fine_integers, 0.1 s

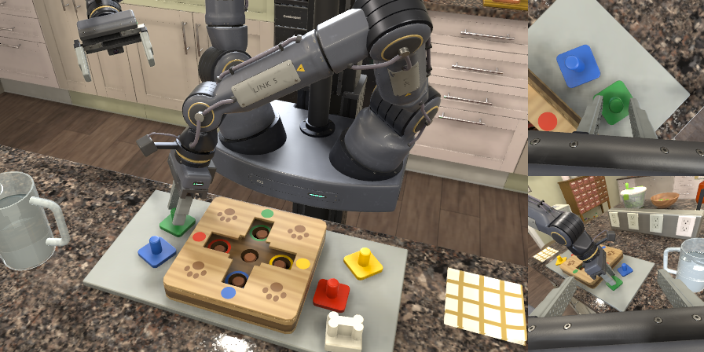R 290 -319 256, 71 62 -34, 63 -77 -10, 110. L 419 -152 48, 22 -26 -94, -76 -65 0, 35. Camera 970 233 662, -73 -28 -63, -35 94 -1
28969,-31854,25560,-21484,-6808,-14446,11000,41931,-15193,4841,26907,-12301,4705,3462

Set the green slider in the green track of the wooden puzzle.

28958,-31846,25562,-21469,-6807,-14456,11000,41988,-15270,4562,26899,-12292,4728,3462
